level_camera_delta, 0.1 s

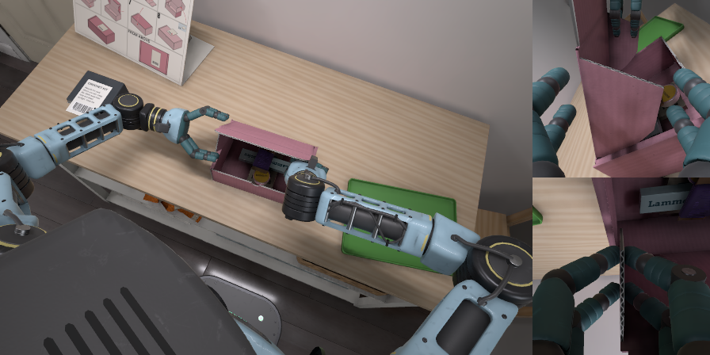R 138 716 320, 19 78 60, -93 -5 36, 0, tips 19 -6 131, 19 7 131, -19 7 131, -19 -7 130. L -79 713 398, 97 8 -24, -24 62 -75, 86, tips 19 51 131, 19 -51 132, -19 -51 131, -19 51 131. Base. Camera 862, 5 92 38, 100 -6 0

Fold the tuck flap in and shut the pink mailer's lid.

R500500500501500500500t500516492i500476485m500477486r500523485 L516508505500500500501t500501500i500500500m500499500r500500500 B500500500
